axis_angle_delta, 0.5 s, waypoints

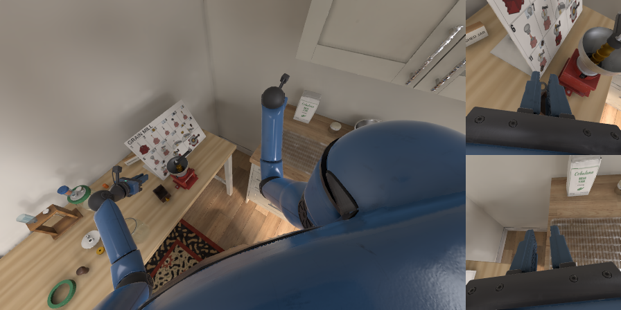R 564 -538 414, 49 -59 -64, -76 -65 0, 23. L 650 143 184, 59 -49 -64, -64 -77 0, 14. Base. Camera 110 -63 893, 51 -28 -82, -49 -87 -1

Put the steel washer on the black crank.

right position: 0.0 0.0 0.0
left position: -1.2 -12.0 3.9; rotation: 0.02 -0.02 -1.00 16.5; gripper: 0.0
base: 0.0 0.0 0.0
